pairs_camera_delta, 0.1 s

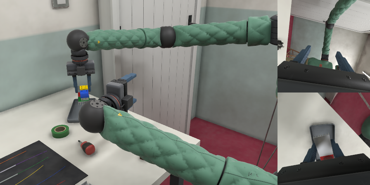R -240 -15 1094, 0 91 41, 97 -10 20, 44. L -22 -13 845, 45 -37 81, 0 -91 -41, 80. Camera 516, 0 -91 -41

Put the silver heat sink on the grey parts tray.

R: position x=-1 y=+18 z=+9 rotation rx=-0.5 ry=+5.1 rz=+2.2 grip=-10 | L: position x=+0 y=+0 z=+0
